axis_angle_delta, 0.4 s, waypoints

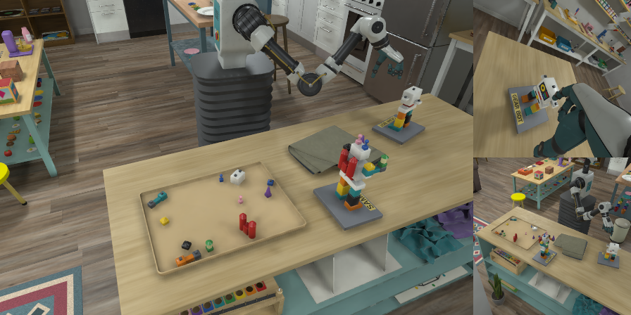R 539 -399 261, -1 0 -100, 93 -38 -1, 65, tips 15 -4 125, 19 100 125, 5 51 99, -10 40 66, -22 39 59. Base. Camera -340 -1500 833, 17 77 -62, 97 -22 -1

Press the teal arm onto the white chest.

position: 0.0 -0.1 0.1; gripper: 7.2; thumb: 0.0 -0.8 -0.1; index: -0.4 0.6 -0.2; middle: 0.1 -0.7 -2.5; ring: 0.0 0.0 0.0; little: 0.0 0.0 0.0
base: 0.0 0.0 0.0
